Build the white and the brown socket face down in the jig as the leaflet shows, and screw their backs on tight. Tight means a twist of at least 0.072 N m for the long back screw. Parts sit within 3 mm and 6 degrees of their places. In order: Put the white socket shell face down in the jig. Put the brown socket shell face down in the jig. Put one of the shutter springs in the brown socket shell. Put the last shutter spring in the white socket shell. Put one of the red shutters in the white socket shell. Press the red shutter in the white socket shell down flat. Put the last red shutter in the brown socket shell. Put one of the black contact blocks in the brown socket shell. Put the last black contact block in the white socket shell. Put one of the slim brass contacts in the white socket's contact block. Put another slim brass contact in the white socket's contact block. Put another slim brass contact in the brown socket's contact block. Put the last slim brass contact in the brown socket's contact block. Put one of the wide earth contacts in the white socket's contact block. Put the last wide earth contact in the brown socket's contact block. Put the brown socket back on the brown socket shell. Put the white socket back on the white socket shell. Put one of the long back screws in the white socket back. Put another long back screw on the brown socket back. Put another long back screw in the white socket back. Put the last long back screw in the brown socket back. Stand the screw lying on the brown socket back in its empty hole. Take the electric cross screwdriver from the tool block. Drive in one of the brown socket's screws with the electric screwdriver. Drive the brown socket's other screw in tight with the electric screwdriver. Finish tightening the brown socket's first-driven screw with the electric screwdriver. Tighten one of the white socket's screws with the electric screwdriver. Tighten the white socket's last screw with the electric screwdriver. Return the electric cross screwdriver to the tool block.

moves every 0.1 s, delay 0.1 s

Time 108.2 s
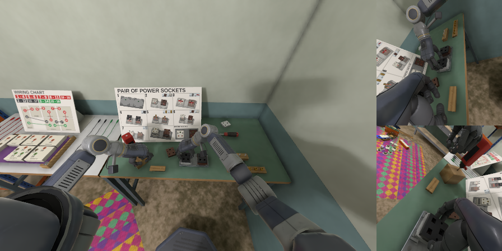C544 R492662353500600501400500503046t515514625i524576625m506576625r490543556l478542551e553615288 L442640331500600500414500449004t517467607i518439608m506457574r490460566l479461560e384603252

Rt500501500i500499500m500499500
Rt500499500i500502500m500501500
R501501499t500498500i500503500m500503500
Rt500497500i500504500m500504500
Rt500494500i500507500m500507500r500499502l500499501
Rt500497500r500497503l501498505
Rr500498506l500499503
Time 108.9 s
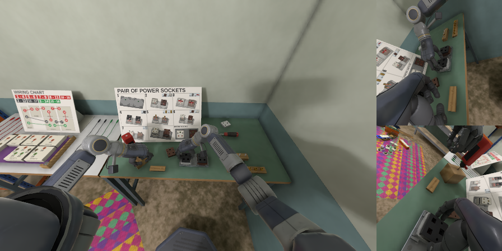C544 R492663353500600500400500503056t515510625i524581626m506581625r490542556l478542551e553615288 L442640331500600500414500449004t517467607i518439608m506457574r490460566l479461560e384603252

R501495499t500501500r500499504l501498505
R501488499l501499504
R501483499r500500502l501499504
R501482499r500500502l500500502
R501486499r500500502
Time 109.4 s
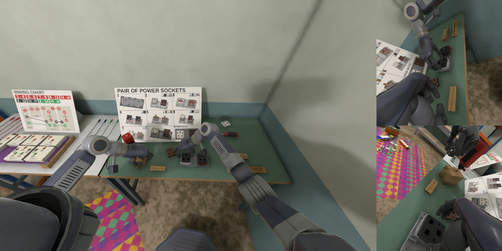C544 R492659353500600501400500503060t515509625i524585625m506584625r490540562l479539558e554615288 L442640331500600500414500449004t517467607i518439608m506457574r490460566l479461560e384603252

Rr500500502l500500501
Rr500500502
hold
hold
Ri499501500m500499500
Rt500495501i498506501m499489497
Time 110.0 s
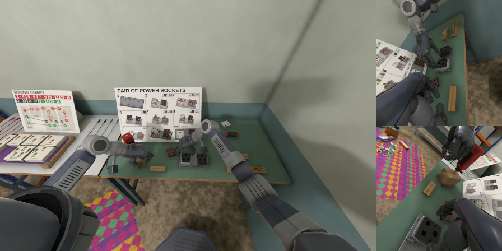C544 R492655353500600500400500503060t515509625i524585625m506584625r490540566l478539560e554614289 L442640331500600500414500449004t517467607i518439608m506457574r490460566l479461560e384603252

Rt500487500i495513500m499468479
Rt500482499i494514500m500463461
Rt500485498i494514498m500476458
Ri496508498m501492473
Rt500497499
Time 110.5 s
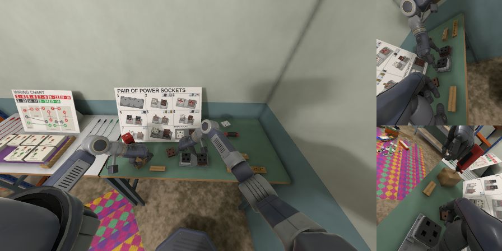C544 R492655353500600500400500503069t515490624i516604624m506544581r490540566l478539560e554614289 L442640331500600500414500449004t517467607i518439608m506457574r490460566l479461560e384603252

Rm500499496
hold
Re505497503
Re510493506
R501498499e512491507
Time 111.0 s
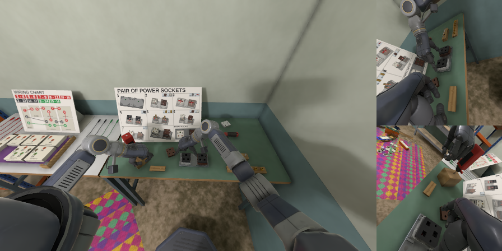C544 R492655353500600500400500503071t515488623i515606624m506543574r490540566l478539560e555614289 L442640331500600500414500449004t517467607i518439608m506457574r490460566l479461560e384603252

Re512490507
Re512490508
Re512489507
hold
hold
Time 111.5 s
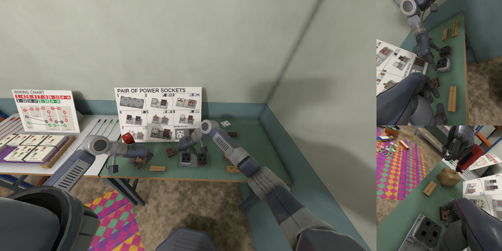C544 R492655353500600500400500503071t515488623i515606624m506543574r490540566l478539560e562609293 L442640331500600500414500449004t517467607i518439608m506457574r490460566l479461560e384603252

hold
R512495496500506500500t500506502i500498501
R525490494500513500500t500515502i500490502
R533488493500517501500t500515501i500489501
R534487493500518501500i500487500e525512479 L502499498
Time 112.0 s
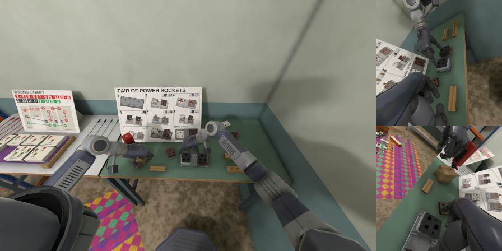C544 R499652352500600501401500516057t515498625i515598626m506543574r490540566l478539560e567611289 L442641331500600500414500449004t517467607i518439608m506457574r490460566l479461560e385603252

R533488493500518500500t500507499i500489500e522510479
R532489493499518499500t500511500i500487500e517510479
R531490493499518500500t500513500i500487500e514510479
R531491493500518500500t500511500i500488500
R531491493500518499500t500509500i500488500
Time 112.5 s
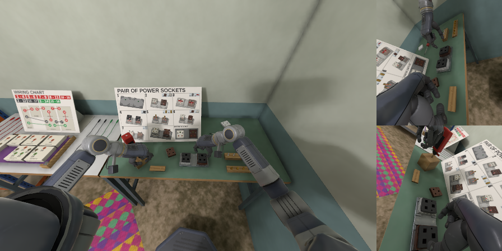C544 R516646349499600500413499549030t515515625i515578625m506543574r490540566l478539560e578618277 L442640331500600500414500449004t517467607i518439608m506457574r490460566l479461560e384603252

R530492493500518499500t500508500i500489500
R530494494499518500500t500509500i499495500
R530495494499518500500t500504500i499496500
R534495493500518500500t500504500i500498500
R539496491500517500500t501504499i501494499
